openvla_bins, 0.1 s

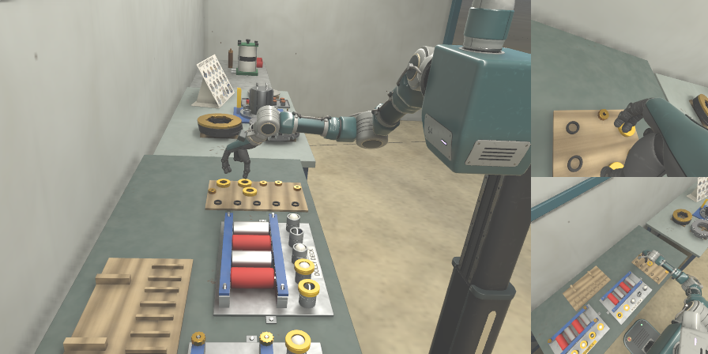R -96 -16 1404, -5 91 41, -82 -28 51, 57, tips 15 11 124, 24 83 125, 7 83 126, -10 40 66, -22 39 59. Base. Camera 693, 5 -90 -42

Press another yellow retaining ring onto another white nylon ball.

120 123 144 127 144 136 151 128 128 128 128 128 128 128 128 128 128 128 128 128 128 128 128 128 128
